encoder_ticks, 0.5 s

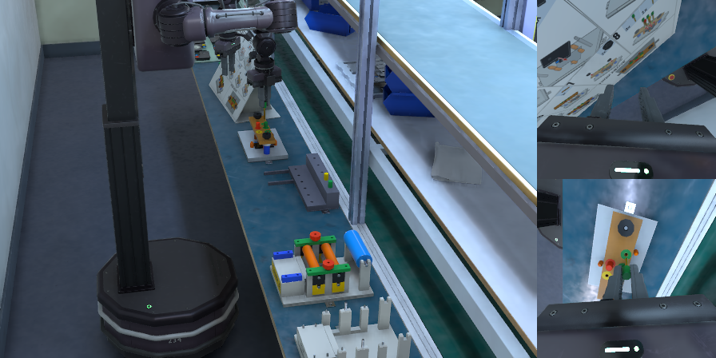R joints 94 7 -111 102 -69 0 74, 376 25 154, 0 0 -100, 94 34 0, 11. L joints 105 90 -125 130 -75 -12 -91, 300 345 158, 0 0 -100, -64 -76 0, 37. Torso joints 773. Base. Camera -104 -2467 1238, 17 86 -48, 98 -19 0
3120,2131,788,3206,1259,2046,2889,11,3247,3069,631,3528,1193,1910,1009,37,773,0,0,2048

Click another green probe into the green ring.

3101,2124,775,3193,1272,2029,2882,0,3247,3069,631,3528,1193,1910,1009,37,773,0,0,2048
